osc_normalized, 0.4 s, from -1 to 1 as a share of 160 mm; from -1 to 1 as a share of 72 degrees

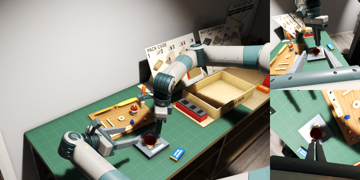R 515 -123 76, 0 0 -100, 23 -97 0, 5. L 609 -9 137, -49 -79 -37, -85 53 0, 70. Base. Camera 392 681 835, 23 -80 -56, -95 -31 5

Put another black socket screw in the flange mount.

[0.000, 0.002, -0.028, 0.000, 0.000, 0.000, 0.93, 0.000, 0.000, 0.000, 0.000, 0.000, 0.000, -0.09, 0.000, 0.000, 0.000]
